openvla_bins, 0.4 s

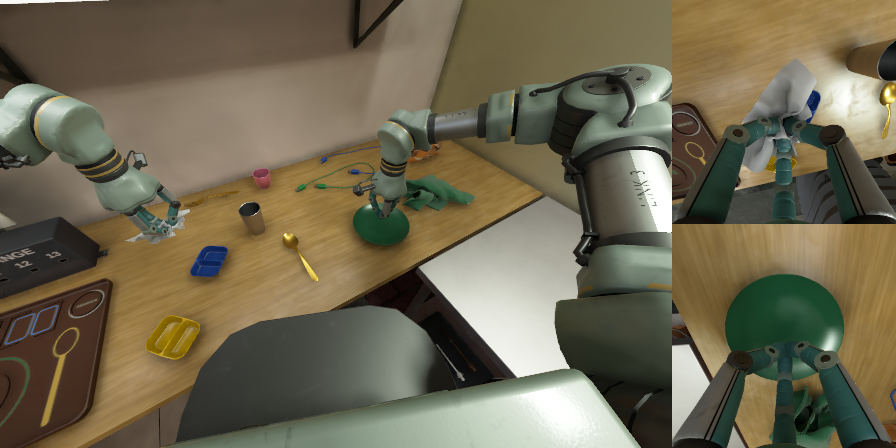R 134 -31 646, 0 66 75, 11 -75 66, 0, tips 0 -7 147, 7 4 148, -6 5 147. L -380 4 502, 5 62 78, 72 -57 40, 3, tips 0 9 147, 9 -4 146, -8 -5 145. Base. Head -9 49. Camera 1326, 0 -66 -75

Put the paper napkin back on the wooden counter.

128 128 128 128 128 128 0 128 127 128 128 128 128 128 129 128 62 154 130 121 123 133 0 128 128 128 128 128 128 128 128 128 128 128 128 128 128
